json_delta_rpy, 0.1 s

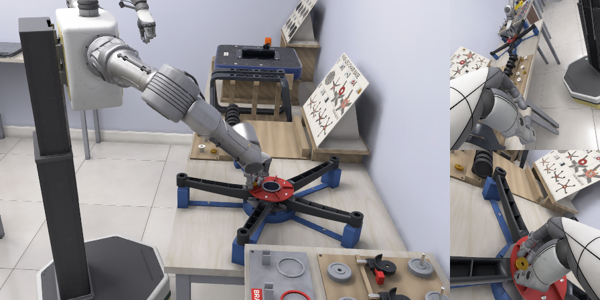R 464 -433 873, 0 0 -100, 84 55 0, 20, tips 16 33 134, 26 69 136, 7 68 135, -11 46 60. L 366 578 1093, 0 0 -100, -17 99 0, 4, tips 17 -36 122, 19 -66 124, 7 -47 80, -11 -43 71. Base. Camera -117 -1516 1620, 36 81 -46, 92 -38 4

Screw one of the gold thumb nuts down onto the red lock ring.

{"right": {"position": {"x": 0.7, "y": 0.4, "z": 2.4}, "rotation": {"roll": 0.0, "pitch": 0.0, "yaw": 5.5}, "grip": 0.20, "thumb": {"thumb_x": -0.2, "thumb_y": -1.5, "thumb_z": 0.1}, "index": {"index_x": -0.4, "index_y": 1.3, "index_z": 0.2}}}
